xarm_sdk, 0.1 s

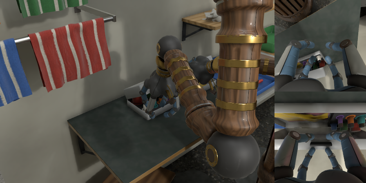R 528 -107 931, 84 0 -54, 38 71 60, 62, tips 0 -41 179, 41 0 179, 0 41 179, -40 0 179. L 387 191 939, 21 0 -98, -34 94 -7, 59, tips 0 40 179, 40 0 179, 0 -39 179, -40 0 178. Base. Camera -262 750 1541, 70 -50 -52, -60 -80 -5
right.set_servo_cartesian([528.4, -106.9, 930.7, 132.0, 36.4, 118.3])
right.set_gripper_position(269)
right.move_thumb(0.0, -40.8, 179.1)
right.move_index(40.7, 0.0, 178.9)
right.move_middle(-0.4, 40.6, 178.6)
right.move_ring(-40.2, -0.4, 178.6)
left.set_servo_cartesian([387.1, 190.9, 939.0, -175.7, 11.4, -159.3])
left.set_gripper_position(259)
left.move_thumb(0.0, 39.5, 178.7)
left.move_index(40.0, 0.1, 178.5)
left.move_middle(-0.3, -39.5, 179.1)
left.move_ring(-40.0, -0.1, 178.5)
base.move(0.0, 0.0, 0.0)

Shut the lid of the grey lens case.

right.set_servo_cartesian([525.2, -107.0, 925.3, 130.5, 37.1, 117.3])
right.move_thumb(0.0, -41.2, 179.0)
right.move_index(40.8, 0.0, 178.8)
right.move_middle(-0.3, 40.6, 179.3)
right.move_ring(-40.3, 0.5, 178.6)
left.set_servo_cartesian([387.3, 190.9, 939.0, -175.7, 11.4, -159.3])
left.set_gripper_position(260)
left.move_thumb(0.0, 40.2, 178.6)
left.move_index(40.1, 0.1, 178.5)
left.move_middle(-0.3, -39.6, 179.0)
left.move_ring(-40.1, -0.1, 178.5)
